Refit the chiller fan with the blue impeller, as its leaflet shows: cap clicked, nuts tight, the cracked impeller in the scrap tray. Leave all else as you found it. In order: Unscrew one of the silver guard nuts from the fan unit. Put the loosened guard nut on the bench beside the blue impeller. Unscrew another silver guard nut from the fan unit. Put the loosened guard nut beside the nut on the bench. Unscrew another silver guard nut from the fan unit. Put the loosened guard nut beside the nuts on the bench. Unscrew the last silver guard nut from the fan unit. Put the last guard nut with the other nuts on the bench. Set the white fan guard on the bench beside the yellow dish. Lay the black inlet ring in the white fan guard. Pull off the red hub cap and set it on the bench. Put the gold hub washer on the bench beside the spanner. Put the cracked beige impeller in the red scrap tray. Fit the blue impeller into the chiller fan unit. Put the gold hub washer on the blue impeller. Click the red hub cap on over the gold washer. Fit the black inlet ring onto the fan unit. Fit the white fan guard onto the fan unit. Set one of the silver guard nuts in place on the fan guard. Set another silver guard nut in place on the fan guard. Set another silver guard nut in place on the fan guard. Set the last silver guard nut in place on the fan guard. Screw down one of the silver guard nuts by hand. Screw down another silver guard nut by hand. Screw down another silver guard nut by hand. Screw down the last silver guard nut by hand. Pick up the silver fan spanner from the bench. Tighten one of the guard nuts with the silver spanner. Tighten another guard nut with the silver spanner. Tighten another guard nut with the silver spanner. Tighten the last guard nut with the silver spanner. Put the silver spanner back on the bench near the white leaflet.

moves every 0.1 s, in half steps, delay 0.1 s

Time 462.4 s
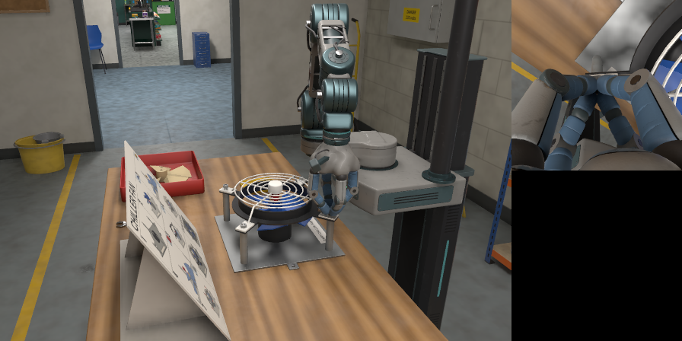C522 R541622484500600500482500598005t500488657i512500658m500512658r488500658e544526549

R501496501500454500500i496500498
R501486501500408500500
R500488500500390500500t500501500m500497499r503500499
R499494499500388500500t500501500i499500500m500500499r501500500
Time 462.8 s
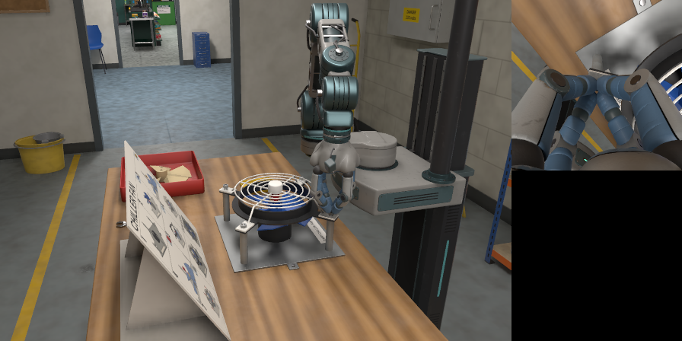C522 R541620484500600499435500576004t500488658i512500657m500512658r488500658e544526550

R500498500500386500500t500500499i499500500m500500499r500500499
R500500500500386500500t500500499i499500500m500500499r500500499
R500500500500388500500i499500500m500499500
R500500500500388500500r501500500
